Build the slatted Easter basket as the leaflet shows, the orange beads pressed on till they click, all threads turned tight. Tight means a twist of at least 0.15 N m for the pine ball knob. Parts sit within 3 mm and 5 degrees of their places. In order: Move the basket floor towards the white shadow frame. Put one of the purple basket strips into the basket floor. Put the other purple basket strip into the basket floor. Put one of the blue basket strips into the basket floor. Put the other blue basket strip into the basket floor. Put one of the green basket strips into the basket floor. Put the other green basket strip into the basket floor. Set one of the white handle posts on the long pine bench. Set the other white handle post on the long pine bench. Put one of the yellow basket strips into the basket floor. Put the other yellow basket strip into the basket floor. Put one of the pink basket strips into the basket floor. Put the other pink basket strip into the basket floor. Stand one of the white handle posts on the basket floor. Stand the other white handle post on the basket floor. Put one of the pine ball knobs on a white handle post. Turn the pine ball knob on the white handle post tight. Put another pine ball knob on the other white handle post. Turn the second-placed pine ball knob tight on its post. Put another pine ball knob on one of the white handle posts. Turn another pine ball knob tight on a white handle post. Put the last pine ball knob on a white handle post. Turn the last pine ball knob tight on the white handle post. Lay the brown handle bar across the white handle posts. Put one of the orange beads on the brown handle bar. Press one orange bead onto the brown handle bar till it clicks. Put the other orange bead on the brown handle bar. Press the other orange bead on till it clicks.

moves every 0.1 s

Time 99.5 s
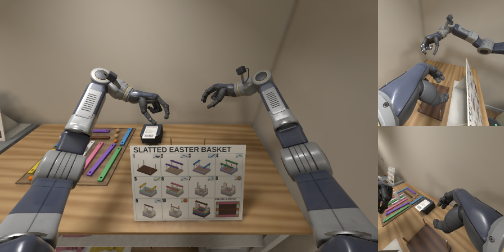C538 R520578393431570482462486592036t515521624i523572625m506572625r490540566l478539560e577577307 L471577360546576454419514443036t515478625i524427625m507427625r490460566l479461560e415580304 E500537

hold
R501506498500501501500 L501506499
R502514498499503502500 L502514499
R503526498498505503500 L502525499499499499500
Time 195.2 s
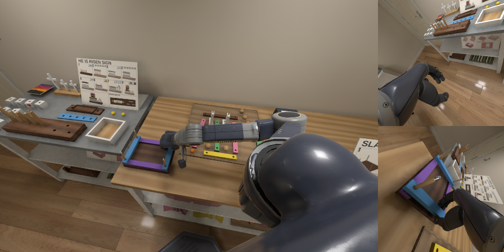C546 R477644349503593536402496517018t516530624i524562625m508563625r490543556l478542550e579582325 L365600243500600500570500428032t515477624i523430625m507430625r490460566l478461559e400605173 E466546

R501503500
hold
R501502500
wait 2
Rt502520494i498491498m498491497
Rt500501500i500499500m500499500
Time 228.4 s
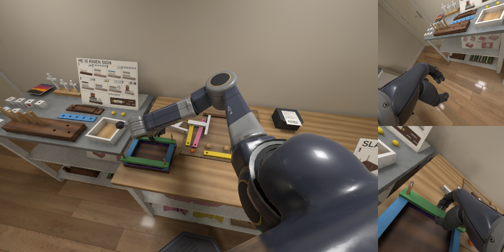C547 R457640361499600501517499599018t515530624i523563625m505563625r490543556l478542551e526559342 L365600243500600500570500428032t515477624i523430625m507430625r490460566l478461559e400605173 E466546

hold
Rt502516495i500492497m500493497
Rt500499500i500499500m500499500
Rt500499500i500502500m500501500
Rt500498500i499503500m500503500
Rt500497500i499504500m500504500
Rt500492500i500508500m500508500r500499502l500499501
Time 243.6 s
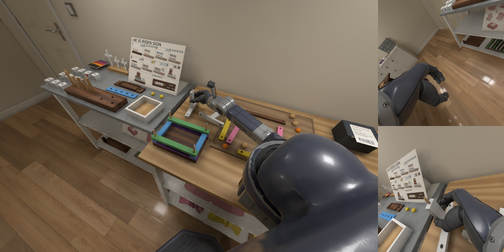C547 R505614410418547533538501592025t515526624i524565626m506566625r490542556l478542551e585601308 L365600243500600500570500428032t515477624i523430625m507430625r490460566l478461559e400605173 E466546

R501503501498500500500
R501504501498500500500
R501505500498500500500
R500504499
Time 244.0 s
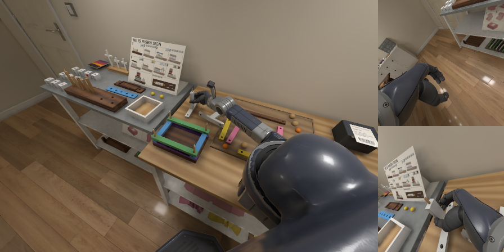C547 R505616411418548532538504592025t515526624i524565626m506566625r490542556l478542551e585600308 L365600243500600500570500428032t515477624i523430625m507430625r490460566l478461559e400605173 E466546

R500502499
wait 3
Rt501511497i499494498m500494498
Rt499500500i499500500m500499500
Rt500499500i500502500m500502500
Rt500498500i500503500m500503500
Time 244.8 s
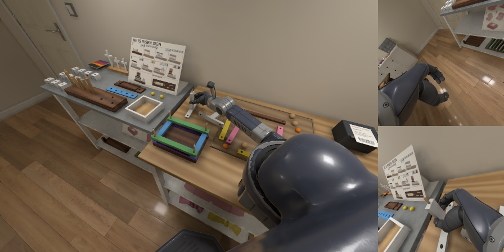C546 R505617411418548532538504592029t515524624i524567626m507568625r490542556l478542551e585600308 L365600243500600500570500428032t515477624i523430625m507430625r490460566l478461559e400605173 E466546

Rt500497500i500504500m500504500
Rt500492500i500509500m500508500r500499502l500499501
Rt500494500r501497503l501497503
Rr500498506l501498505
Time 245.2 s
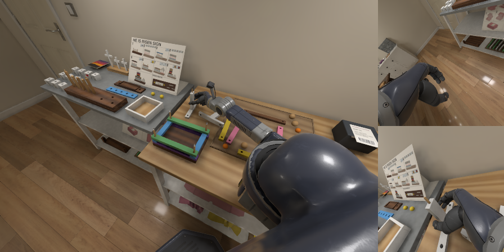C547 R505617411418548532538504592043t515518624i524576626m507576625r490540558l478539553e585600308 L365600243500600500570500428032t515477624i523430625m507430625r490460566l478461559e400605173 E466546

Rr500499504
Rr500500503
Rr500500502l500501503
Rr500500502
Rr500500502l500500502
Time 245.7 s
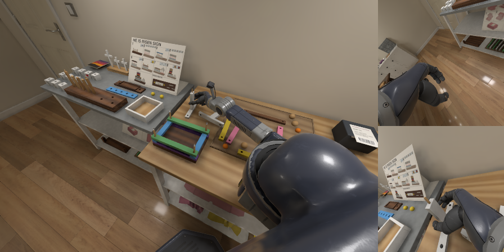C547 R505617411418548532538504592044t515517624i524576626m507576625r490540563l478540557e585600308 L365600243500600500570500428032t515477624i523430625m507430625r490460566l478461559e400605173 E466546

Rr500500502l500500501
Rr500500502
Rl501500501
R501499499
R503498498
R506496497l500499501
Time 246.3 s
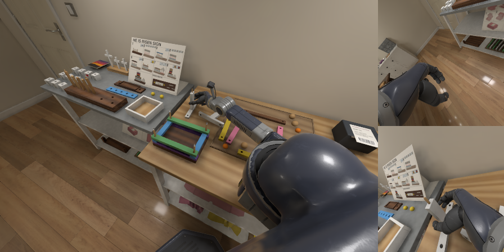C547 R505617411418548532538504592045t515517624i524576626m507576625r490540566l479540559e585600308 L365600243500600500570500428032t515477624i523430625m507430625r490460566l478461559e400605173 E466546

R510492496
R515489494500499500500e514486495
R519487492500497499500e520476495
R520490493500493497500e521468497
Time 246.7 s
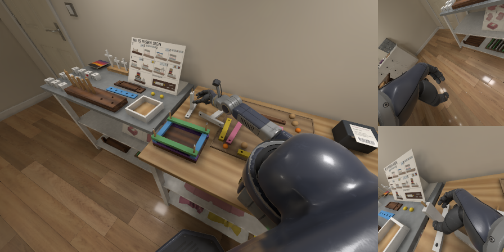C547 R512613408418548530536504593045t515517624i524576626m507576625r490540566l479539560e591594306 L365600243500600500570500428032t515477624i523430625m507430625r490460566l478461559e400605173 E466546

R518495494499488494500e516468500
R517498496499486493500e510477501
R516500497499483492500e501495502
R516501496499478489500e492511505
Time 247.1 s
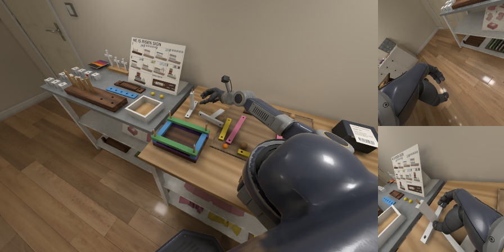C547 R519612406419557513517503598045t515517624i524577626m507576625r490540566l479539560e596585306 L365600243500600500570500428032t515477624i523430625m507430625r490460566l478461559e400605173 E466546

R516503495499474488500
R518505494500470487500
R521505494502467485500
R522505493505465484500
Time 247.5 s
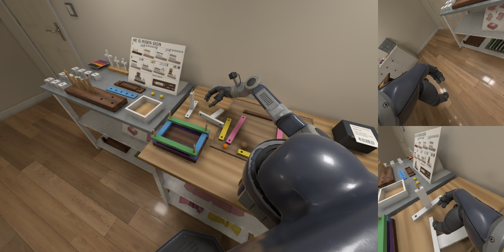C547 R528615403434572480474504597045t515517624i524577626m507576625r490540566l479539560e590585313 L365600243500600500570500428032t515477624i523430625m507430625r490460566l478461559e400605173 E466546

R521505492507464484500e481477530
R519507492507467486500e481477526
R516508493506473488500
R511507495504482492500
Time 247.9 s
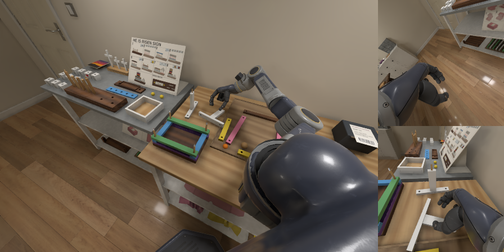C547 R537618400462585463436504577045t515517624i524577626m507576625r490540566l479539560e582577324 L365600243500600500570500428032t515477624i523430625m507430625r490460566l478461559e400605173 E466546

R505505497502491496500
R502503498501497498500
hold
hold
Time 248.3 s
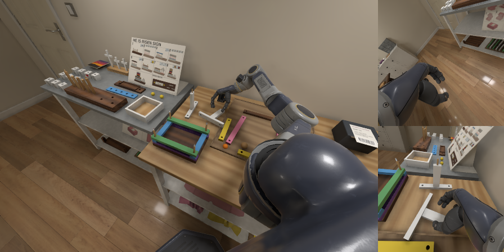C547 R539621399472588462427506568045t515517624i524577626m507576625r490540566l479539560e580576326 L365600243500600500570500428032t515477624i523430625m507430625r490460566l478461559e400605173 E466546

hold
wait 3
R501504498
R501510498
R501514498500499500500
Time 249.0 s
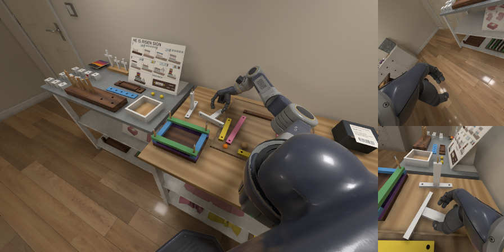C547 R539623398472588462427507568045t515517624i524577626m507576625r490540566l479539560e580577326 L365600243500600500570500428032t515477624i523430625m507430625r490460566l478461559e400605173 E466546

R500516498
R500515498
R500511499
R500507499500500499500
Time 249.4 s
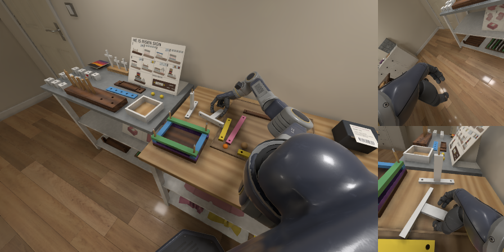C547 R539630398472588461427507568045t515517624i524577626m507576625r490540566l479539560e579580326 L365600243500600500570500428032t515477624i523430625m507430625r490460566l478461559e400605173 E466546

R500505499
hold
hold
hold
Rt500505500i500494500m500495500
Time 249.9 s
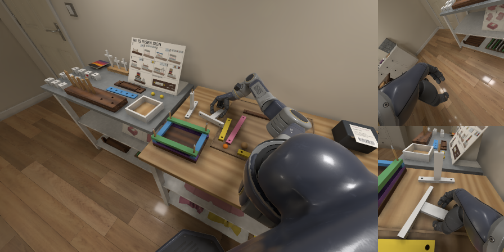C547 R539631398473588461427507568044t515517624i524576626m507576625r490540566l479539560e578581326 L365600243500600500570500428032t515477624i523430625m507430625r490460566l478461559e400605173 E466546

hold
Rt500505500i500494500
Rt500504500i500494500m500495500
Rt500504500i500494500m500495500
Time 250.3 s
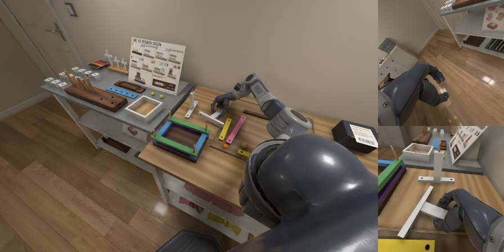C547 R539631398473588461427507568031t515523624i524568626m507569625r490540566l479539560e578581326 L365600243500600500570500428032t515477624i523430625m507430625r490460566l478461559e400605173 E466546

Rt500504500i500494500m499495500
Rt500504500i500499500m500495500
Rt500499500m500495500
Rt500505499i499495499m500498499
Rt501514497i499490498m499495498r500501498l500501498
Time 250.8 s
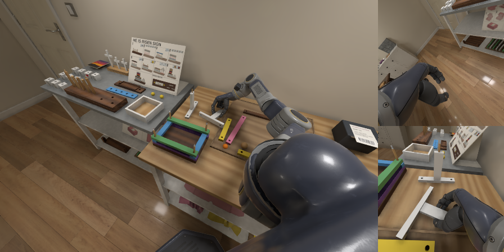C547 R539631398473588461427507568027t515523625i524565626m507565625r490540566l479539560e578581326 L365600243500600500570500428032t515477624i523430625m507430625r490460566l478461559e400605173 E466546

Rt502524493i498488496m499492496r500500497l501500497
Rt502525492i498488496m499491496l501501497
R500496499t502525492i498487496m500490496r500500497l501501497
R500491499501500500500r500500497
